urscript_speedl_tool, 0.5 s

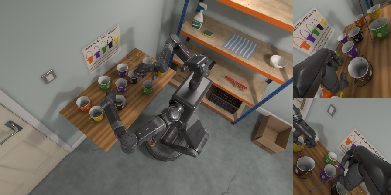R 2 975 781, -30 95 9, -91 -31 27, 0, tips 19 35 107, 20 55 108, 6 46 62, -10 43 56, -22 41 51. L -174 1126 660, 1 98 17, -3 17 -98, 11, tips 18 -29 107, 17 -65 108, 6 -44 74, -10 -40 66, -22 -39 60. Base. Camera 2143, 6 85 52, 100 -7 0

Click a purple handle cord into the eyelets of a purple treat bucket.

speedl(in_tool([-0.005, 0.039, -0.068, 0.01, -0.02, 0.05]), a=5) # right
rq_move(255) # right
set_thumb([0.000, 0.000, 0.000]) # right
set_index([0.000, 0.000, 0.000]) # right
set_middle([0.000, 0.000, 0.000]) # right
set_ring([0.000, 0.000, 0.000]) # right
set_little([0.000, 0.000, 0.000]) # right
speedl(in_tool([-0.002, -0.017, -0.011, 0.00, -0.28, 0.07]), a=5) # left
rq_move(247) # left
set_thumb([0.000, -0.005, 0.000]) # left
set_index([0.001, 0.006, 0.000]) # left
set_middle([0.000, 0.000, 0.000]) # left
set_ring([0.000, 0.000, 0.000]) # left
set_little([0.000, 0.000, 0.000]) # left
set_base([0.000, 0.000, 0.000])
